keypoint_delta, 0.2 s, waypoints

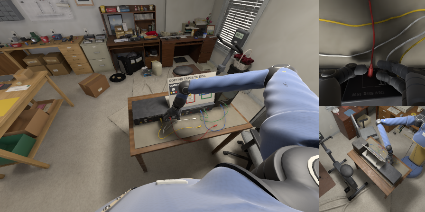R 90 761 524, -17 98 12, -96 -14 -25, 22, tips 0 -23 158, 15 21 160, -15 22 160. Base. Camera 808, 0 75 66, 100 0 0

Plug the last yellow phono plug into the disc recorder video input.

R503490493506500500497499501t500500500i500500500m500500500 B500500500
